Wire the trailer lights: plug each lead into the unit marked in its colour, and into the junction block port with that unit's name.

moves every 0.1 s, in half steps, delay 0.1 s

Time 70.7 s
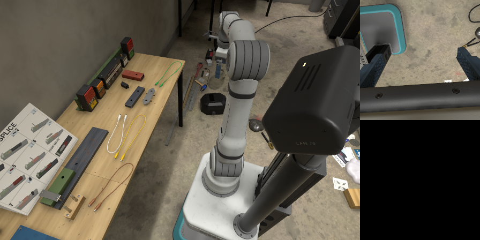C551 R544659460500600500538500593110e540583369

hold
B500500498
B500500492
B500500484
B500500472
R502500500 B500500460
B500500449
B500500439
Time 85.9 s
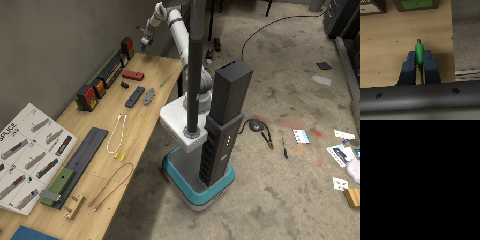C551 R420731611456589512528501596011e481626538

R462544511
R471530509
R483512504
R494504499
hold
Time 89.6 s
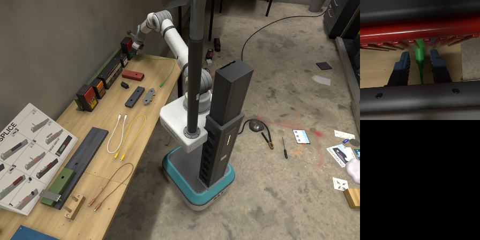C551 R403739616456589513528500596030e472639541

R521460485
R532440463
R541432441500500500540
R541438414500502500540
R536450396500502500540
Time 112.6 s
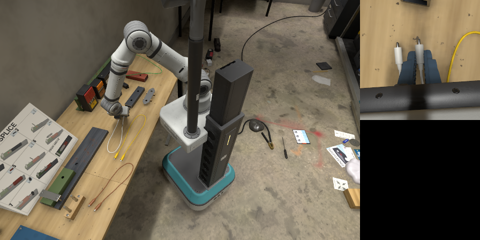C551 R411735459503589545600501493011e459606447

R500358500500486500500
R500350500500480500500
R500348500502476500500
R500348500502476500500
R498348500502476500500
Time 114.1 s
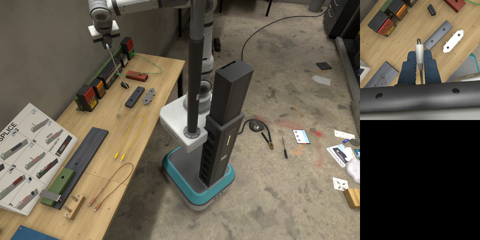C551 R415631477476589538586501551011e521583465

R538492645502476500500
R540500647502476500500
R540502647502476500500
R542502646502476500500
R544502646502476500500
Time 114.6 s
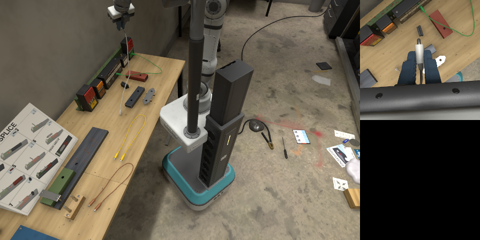C551 R425630513468589533573501569011e530584461

R552502644502476500500
R559504642502476500500
R571502637500476500500
R579506631500476500500
R584516624502476500500
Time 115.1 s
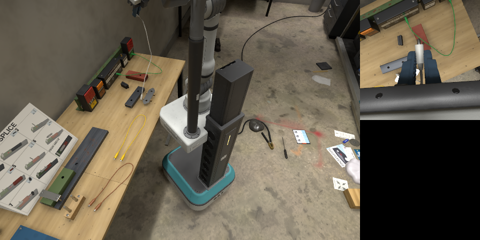C551 R438630544462589526558501582011e524583460

R580534616502476500500
R548572602502476500500
R510612584500476498500
R474638562500476498500
R458642547500478500500
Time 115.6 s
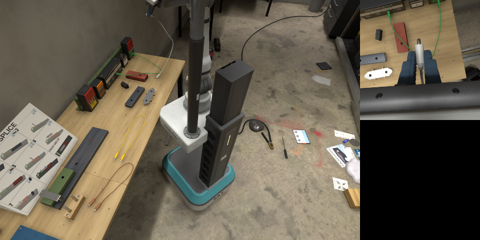C551 R448649571457589517536500593011e513584479

R449640535500482500500
R441640529500488500500
R435642522
R433640521
R432638519
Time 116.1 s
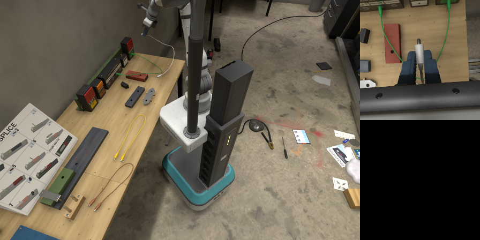C551 R435681578455589512527500596011e504589495

R431638519
R428638518
R428636518
R431630519
R432620519
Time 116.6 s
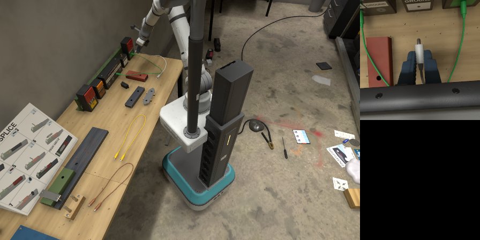C551 R418715583456589512528501596011e487603515

R438604517
R444584514
R455560511
R465540509
R481520505
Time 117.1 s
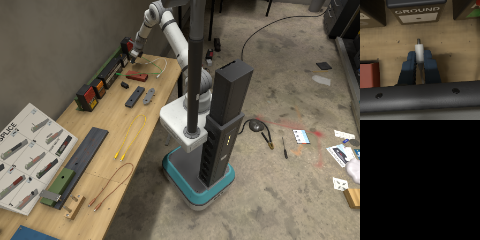C551 R404737587455589512528500596011e473620527

hold
hold
hold
hold
R489500505502500500500
R480500509
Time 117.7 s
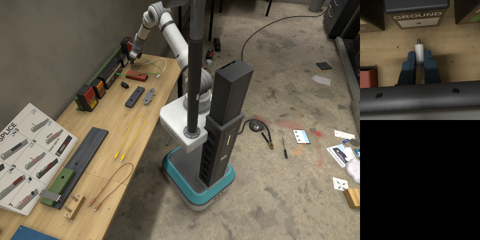C551 R402739588455589513528500596011e471623528

R475502508
R479500507
R483498506
R483498506500502500500
R483500504
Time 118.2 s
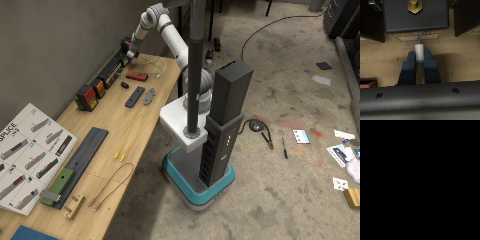C551 R397739590456589513528500596011e468625528

R483500504
R481500505
R479500505
R479500505
R477500506
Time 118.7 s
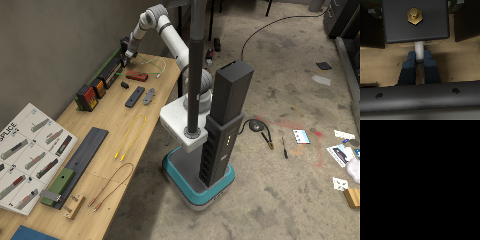C551 R395739590457590513529500596011e466627529

hold
hold
hold
R484500504
R492500502
R498500499
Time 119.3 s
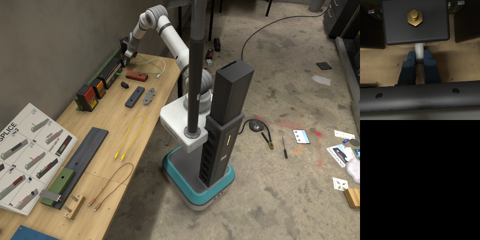C551 R395739591457590513528500596011e466627529

R501500498
R503500497
hold
hold
R500498500500500500500
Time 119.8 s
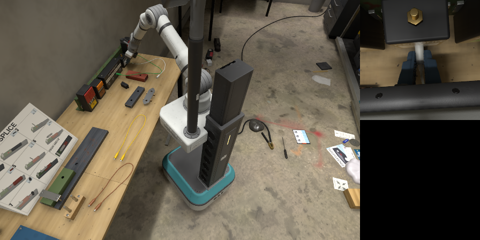C551 R395739591456589514529499596011e467627529

hold
hold
hold
R500498500500500500519
hold
hold
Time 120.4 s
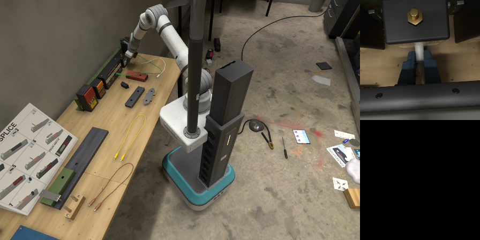C551 R395739591456589514529499596015e467627529

hold
R502500500
R511486495
R523466492500498500500
R538444487500490500500
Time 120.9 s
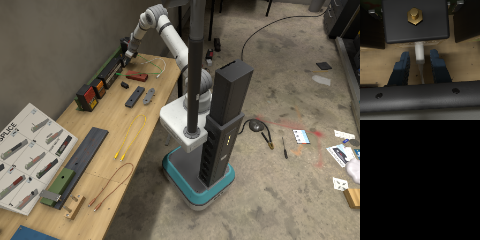C551 R396737590456589514529500596030e468624527

R550434484500478500500
R559436481498464499500
R565442480498452499500
R571452479498446499500
R574458476500444500500
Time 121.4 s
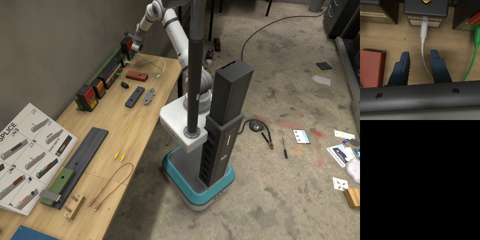C551 R408723586454589503506500600030e478615525

R578468473500442500500
R580474472498442500500
R582484474498444499500
R585490475500444498500
R586498471500444498500
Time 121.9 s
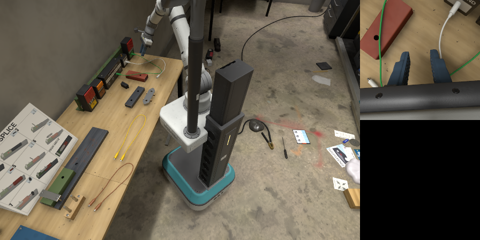C551 R430715580459589479454500589030e490609525

R584502471498444500500
R583508469498444500500
R581512468500444498500
R573520464500444498500
R565528462500448498500
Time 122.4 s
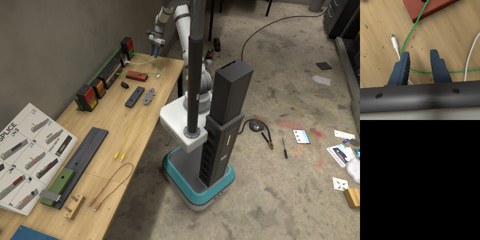C551 R451717572474589462417500556030e495608527

R551536465500454500500
R534538469500464500500
R517536475500478500500
R505534478500490498500
R501522487
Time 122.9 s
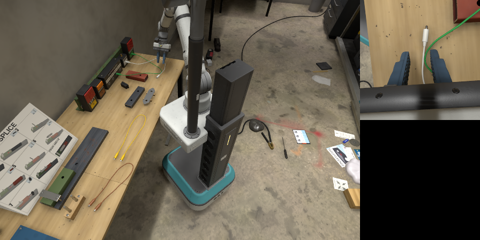C551 R461726564487589456404500528030e494610528

R501510494
hold
hold
hold
R495512495500508500491
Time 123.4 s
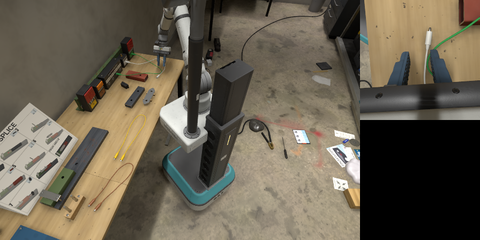C551 R461728563488589456404501527030e493610529

R489526490500516502500
R486542483500524502500
R483550480502526501500
R483550480502522500500
R485544481500514500500
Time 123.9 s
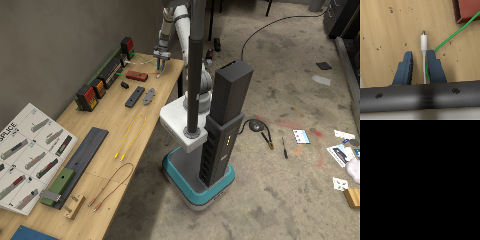C551 R457738559480589460410500544021e492613531

R490536484
R492530485
R494522491
R496516493
hold
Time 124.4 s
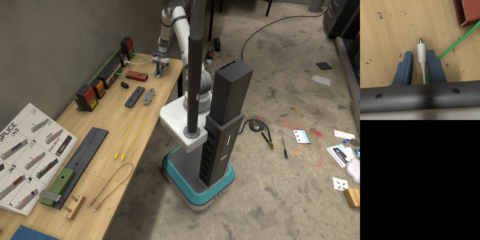C551 R455745556479589460411500547021e490616533

hold
R500500498
R500500500500500500479
hold
hold
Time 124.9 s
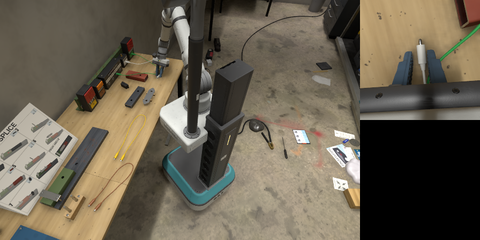C551 R455746556479589460411500546020e489616533

hold
hold
hold
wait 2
R500476498
R498452499500506500500
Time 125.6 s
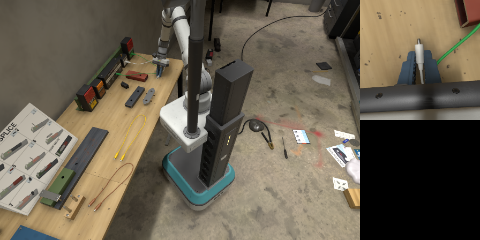C551 R455746556479589460411500546012e489616533

R496422499500522500500
R492406502500540500500
R484394504500552500500
R476392502500558500500
R462394505500560500500
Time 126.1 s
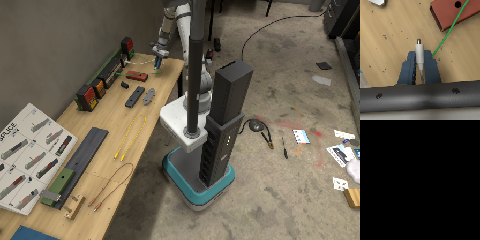C551 R452724556468589468428500570012e495604521

R448402507500558502500
R426420510499558502500
R410442512499558502500
R394470514498558500500
R390492514500560502500
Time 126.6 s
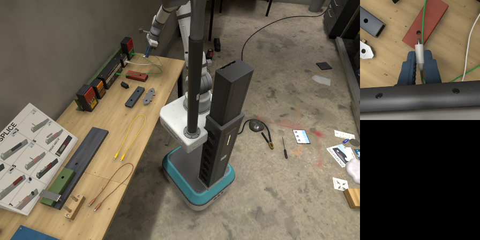C551 R435703558456589487472500596011e498593504

R388516515500560502500
R395534515500558502500
R409560514500552502500
R425582514502544501500
R444600514502526500500
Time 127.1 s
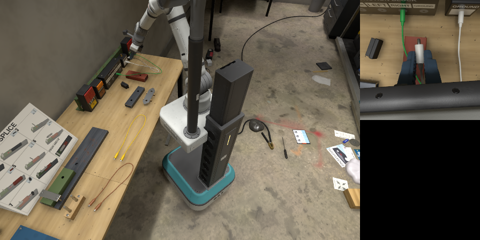C551 R408714562454588511524500597011e482600505

R456606513500510500500
R462596513500502500500
R462576513
R466552510
R473534507
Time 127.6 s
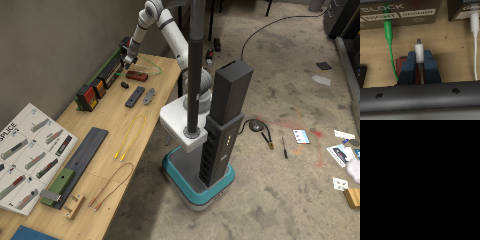C551 R397735565455588513528500596011e468613515

R485516506
hold
hold
hold
R497504503
R491510506
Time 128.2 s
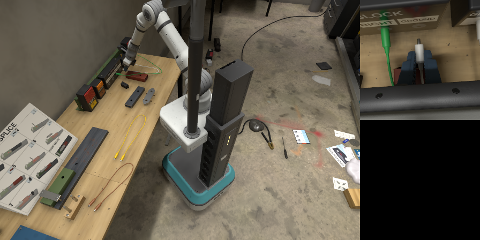C551 R395737565455588514528500596011e466616516

R489510507
R489504505
R487498505
R483500506
R483500504
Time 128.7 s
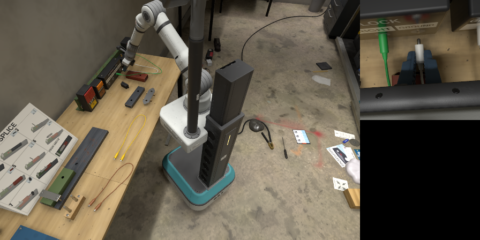C551 R392738567455588514528500596011e464618517

R483500504
R483500504
R481500505
R479498507
R475500508
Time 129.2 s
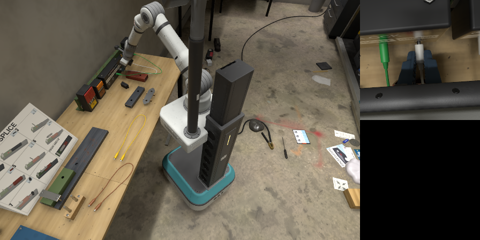C551 R389739568456589513528500596011e463620517

R473500509
R471500509
hold
hold
R484500504
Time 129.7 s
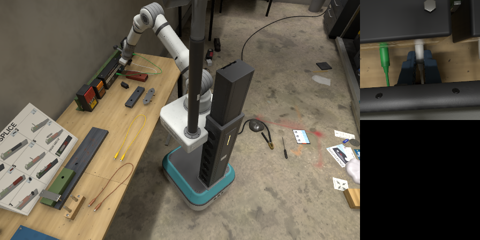C551 R388739568457589513528500596012e462621517

R492500502
R498500500
R502500500
hold
hold
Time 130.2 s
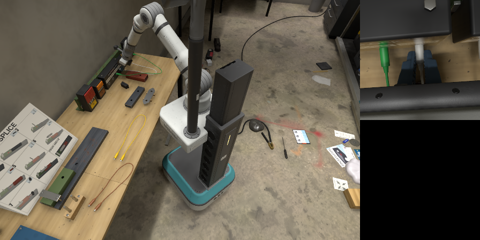C551 R388739568455588513528500596011e462620517

R502498500500500500519
hold
hold
hold
R500500500
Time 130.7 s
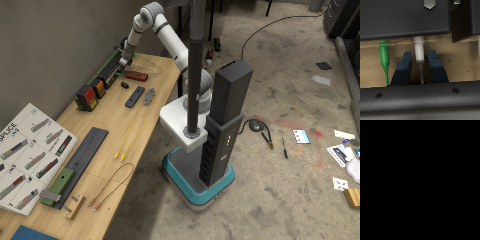C551 R388739568455588513528500596031e463620517

hold
R502496500
R511480493
R521460485
R528438462
R530428437500496500500
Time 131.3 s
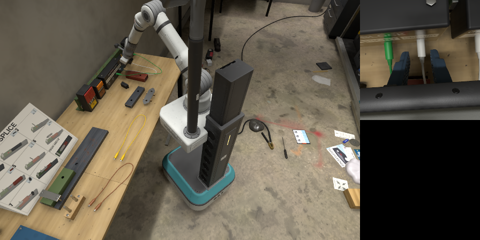C551 R392732565455588514528500596030e467613513

R527430409500480500500
R523442391500464500500
R514456379498454499500
R506466373498452499500
R501476368500450498500
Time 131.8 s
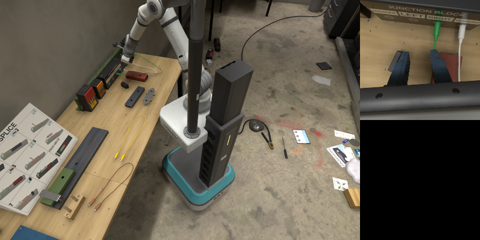C551 R397718541453588502504500600030e475601501

R496484367500450500500
R494490368498450500500
R492492368498450499500
R490496367500450498500
R488498367500450498500
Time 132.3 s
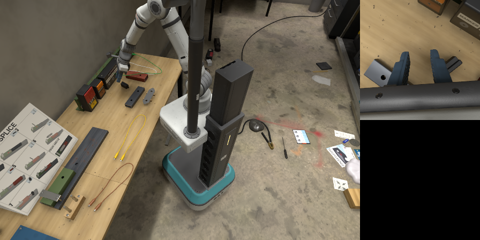C551 R396715504458589481458500591030e477595487

R487500369498452500500
R489502369498452500500
R489504369498452500500
R487506369500452500500
R487510371500452500500
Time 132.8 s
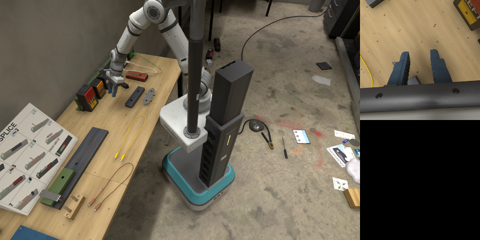C551 R394716474468589467428500569030e474595479

R488512373500452500500
R487518380498454499500
R487522388498458499500
R487526404500468500500
R489528422500478500500
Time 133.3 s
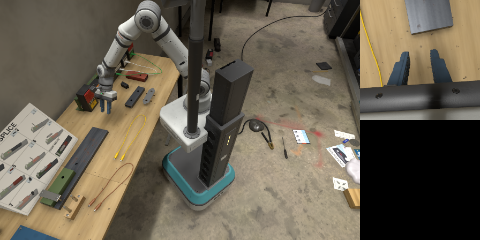C551 R390721441485589457406500534030e463601466

R492528449
R494526468
R496514484
hold
R500500500
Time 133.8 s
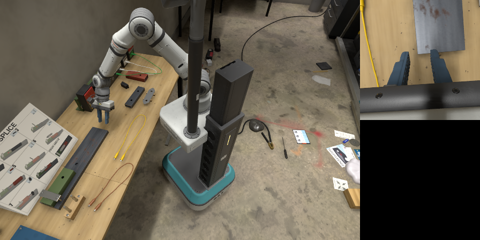C551 R389726433487589457404500529030e458604462

hold
hold
B497500500
B489500500
B477500500
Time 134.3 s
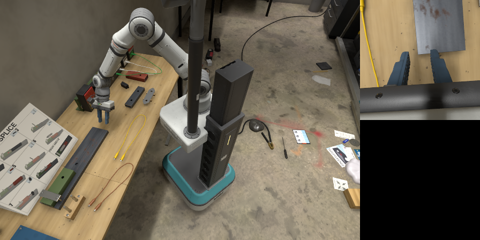C551 R390726432487589456404500529030e459604461

B466500500
B457500500
B451500500
B448500500
B449500500
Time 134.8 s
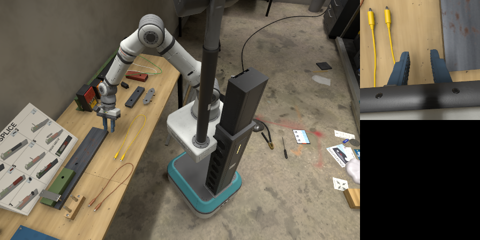C551 R403726415487589456404500529030e472604444

B454500500
B463500500
B474500500
B486500500
hold
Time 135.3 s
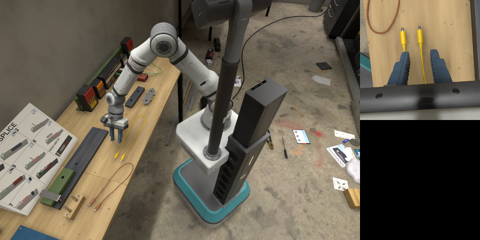C551 R413726402487589457404500530030e481604431

hold
hold
hold
R499514494
R495530487
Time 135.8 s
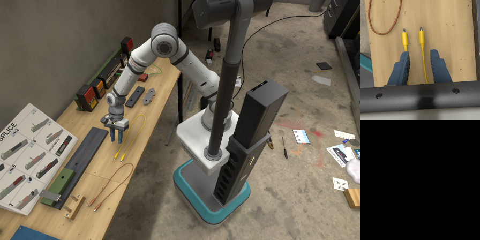C551 R413726401487589456404500530030e482604430

R491548480
R488558476
R490558478
R490550478
R493540481
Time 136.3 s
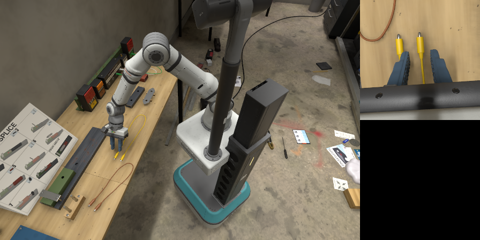C551 R411738396487589456404500529030e474611428

R494534485
R497526488
R498518490
hold
hold
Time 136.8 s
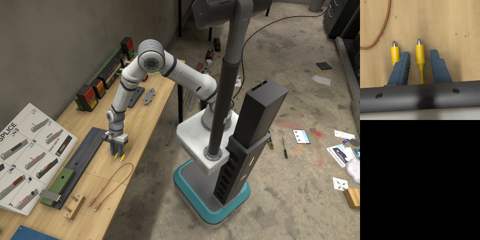C551 R409746393487589456404500529030e469617425

hold
R500500500500500502470
hold
hold
hold
hold
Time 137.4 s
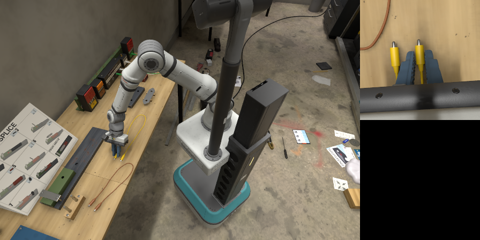C551 R409746393486589457404499530013e469616425

hold
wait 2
R500476500
R499450502
R498420509500508500500
R498402519500516498500
